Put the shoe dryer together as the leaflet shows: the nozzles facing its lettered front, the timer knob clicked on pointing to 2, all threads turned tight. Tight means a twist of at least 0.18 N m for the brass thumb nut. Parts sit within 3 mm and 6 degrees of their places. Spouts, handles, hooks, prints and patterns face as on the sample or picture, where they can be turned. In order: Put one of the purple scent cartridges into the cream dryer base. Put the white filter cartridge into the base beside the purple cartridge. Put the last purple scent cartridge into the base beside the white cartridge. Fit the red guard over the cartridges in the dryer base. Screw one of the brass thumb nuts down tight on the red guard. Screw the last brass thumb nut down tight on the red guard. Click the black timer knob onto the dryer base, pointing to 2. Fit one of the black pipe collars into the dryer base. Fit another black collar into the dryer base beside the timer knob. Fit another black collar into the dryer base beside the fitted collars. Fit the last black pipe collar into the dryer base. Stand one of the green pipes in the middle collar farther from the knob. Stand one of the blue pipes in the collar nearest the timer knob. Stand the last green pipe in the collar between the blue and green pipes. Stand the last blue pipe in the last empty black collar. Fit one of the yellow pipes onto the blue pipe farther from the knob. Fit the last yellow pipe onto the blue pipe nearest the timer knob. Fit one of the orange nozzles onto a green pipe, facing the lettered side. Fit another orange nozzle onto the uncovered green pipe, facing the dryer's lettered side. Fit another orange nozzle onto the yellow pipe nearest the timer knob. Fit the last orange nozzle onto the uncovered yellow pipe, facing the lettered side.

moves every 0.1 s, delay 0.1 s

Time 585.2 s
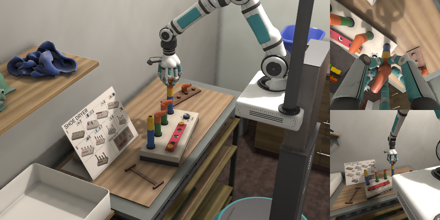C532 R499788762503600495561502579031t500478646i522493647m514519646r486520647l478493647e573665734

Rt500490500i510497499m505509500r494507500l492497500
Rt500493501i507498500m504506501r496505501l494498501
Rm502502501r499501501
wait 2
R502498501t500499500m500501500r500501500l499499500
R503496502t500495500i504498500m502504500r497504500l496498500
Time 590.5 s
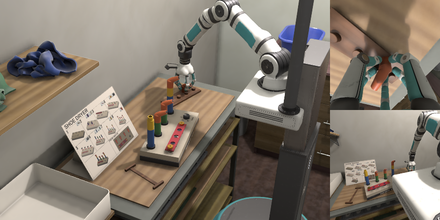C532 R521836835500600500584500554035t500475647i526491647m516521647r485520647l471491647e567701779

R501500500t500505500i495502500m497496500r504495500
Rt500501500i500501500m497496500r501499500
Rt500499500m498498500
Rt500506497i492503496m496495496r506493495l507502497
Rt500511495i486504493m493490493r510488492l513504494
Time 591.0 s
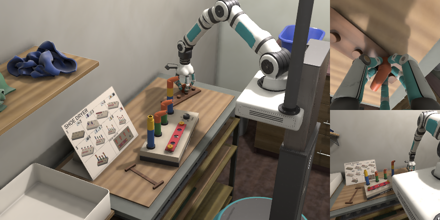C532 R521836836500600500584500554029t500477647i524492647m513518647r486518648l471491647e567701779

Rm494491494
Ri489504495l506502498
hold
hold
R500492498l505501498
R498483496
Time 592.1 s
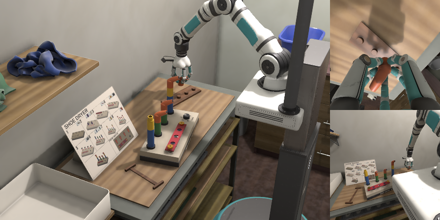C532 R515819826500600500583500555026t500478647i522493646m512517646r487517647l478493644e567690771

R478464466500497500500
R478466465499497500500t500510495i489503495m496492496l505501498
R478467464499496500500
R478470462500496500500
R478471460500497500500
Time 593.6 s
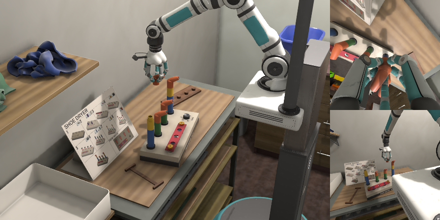C532 R481780755501600501569499572026t500479647i522493646m512517646r487517647l478493644e567668732

R494490449499496501500
R496491449499496500500
R497491448499496500500
R498492448499496500500
R500494448500496500500
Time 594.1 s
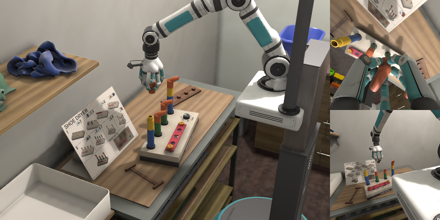C532 R477775726500600500563500578026t500479647i522493646m512517646r487517647l478493644e568666721

R501496447500497500500
R501498447499497500500
R501501450
R501506457499498500500i488504494m495491495r510489493l506500497
R501510465i489504495m496492496r510490494l506500498
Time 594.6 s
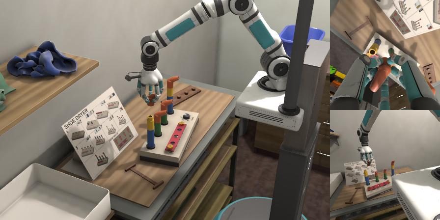C532 R476775697500600501559499581026t500479647i521493646m512517646r487517647l478493644e567667711

R502513477
R502512489
R502507497
R502503499
hold
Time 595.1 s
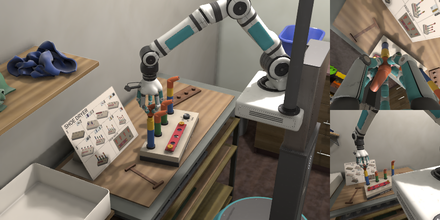C532 R476781688501600500558500581026t500479647i522493647m513517646r487517647l478493644e564670706

hold
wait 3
R502499502
hold
hold
hold
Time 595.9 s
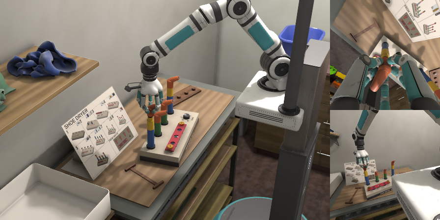C532 R476781688500600500558500581026t500479647i522493647m513517646r487517647l478493644e564670706

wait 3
R501501501t500513494i486504493m494489494r511486491l509501496
R500504501499500500500t500513493i485505492m493489493l509502495
R500505501
R501506501
R502509501
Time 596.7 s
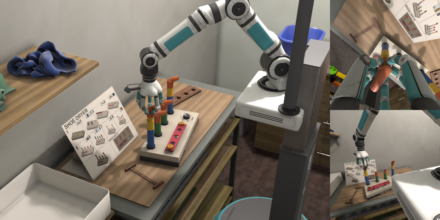C532 R476783688501600499558500581026t500479646i521493646m512517646r487517647l479493644e563670706

R502511500
R501512500
R501511501
R501507501
R502507501t500514493i483505492m492487493r513484489l511502495
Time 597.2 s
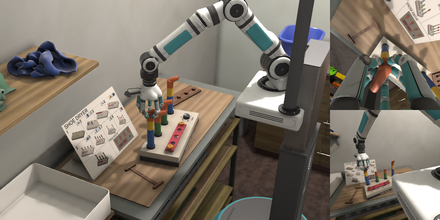C532 R476788688500600499558501581026t500479646i521493646m512516645r487517647l479493643e561672706

R502504501t500516492i481506490m491486492r514482488l513502494
R502500501t500517491i479507489m490484490r515481486l514503493
hold
R502500501
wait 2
R502499501
hold
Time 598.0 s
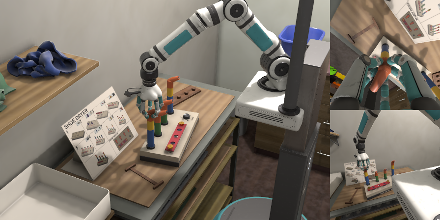C532 R476788689501600499558500581025t500479646i521493646m512516645r488517647l479493643e561672706

hold
R501499500
hold
R502499501
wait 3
Rt500514493i483506491m492487493r512484490l512503495
Rt500506498i493502497m497495498r505494497l505501498
Rt500499500i500500501m500500499r500501500l500500499
Ri501500500m500500499l499500500
Rm500500499r500500499
Rt500500499i501500499m500501500r500500499l499500500
Rt500498500i502499500m501502500r499502500l498499500
Rt500493499i506498499m504506500r495507499l492497500
Rt500491500i506498500m505506501r495507500l491497502
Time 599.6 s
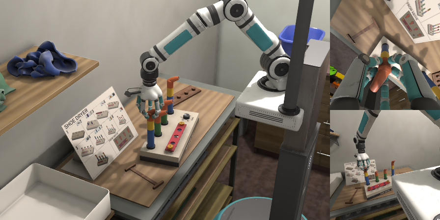C532 R476788689501600499558500581031t500476646i524492647m514518646r486519647l477493644e561672706

Rt500495500
hold
Ri501500500m501502500l499500501
Rm500501500l501500501
hold
Rl502501500
Rt500498500i502500500m501502500r499501500l500501500
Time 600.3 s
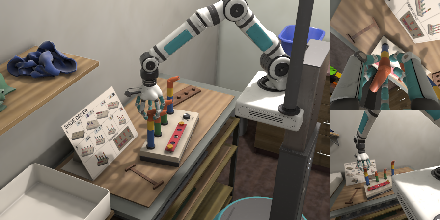C532 R476788689501600499558500581046t500469646i530490647m518525647r481526647l469490647e561672706

R501498500t500494500i505498500m503505500r497504500l496499500
R501496500t500492500i508498500m505507500r496506500l493498500
R501492500i506498500
R502486500
R503475501l499499500
R505465502
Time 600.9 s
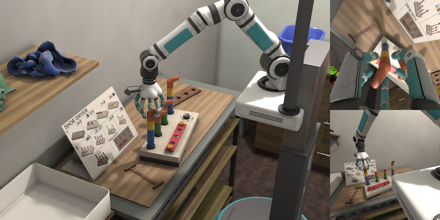C532 R476785688500600499558501581062t500461646i537488647m523532647r477531647l463488647e562671706

R511466503
R519473504
R528478506
R535480508
R536486508
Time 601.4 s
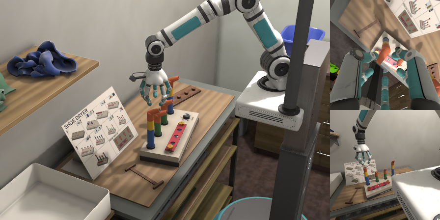C532 R483769690500600499558501581063t500461646i537488647m523532647r477532647l463488647e574663709

R534492507
R527497506
R520499505
R512499503
hold
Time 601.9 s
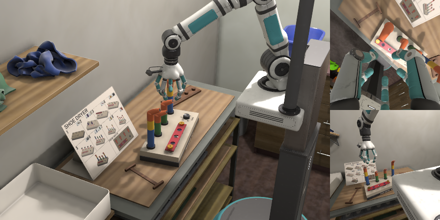C532 R499765693500600499558501581063t500461646i537488647m523532647r477532647l463488647e589657711

hold
hold
hold
R502499501
hold
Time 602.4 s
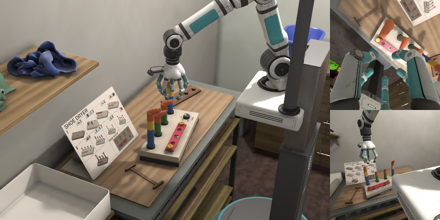C532 R500765693501600499558500581063t500461646i537488647m523532647r477532647l463488647e589656712

hold
hold
hold
hold
hold
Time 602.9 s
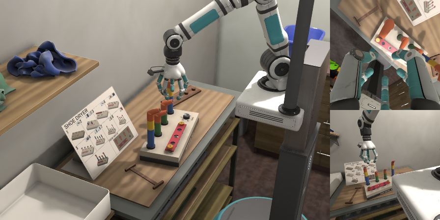C532 R500765693501600499558500581063t500461646i537488647m523532647r477532647l463488647e590656712

done
